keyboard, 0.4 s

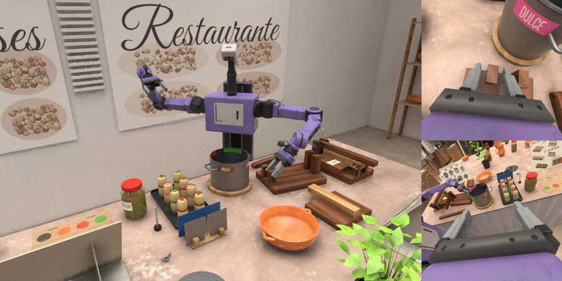R -319 320 1619, 48 40 -78, -87 11 -48, 94. L 280 662 1231, -67 71 -23, -32 1 95, 46. Base. Camera 752, -1 37 93, 100 3 0

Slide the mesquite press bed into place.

L> f1 x40
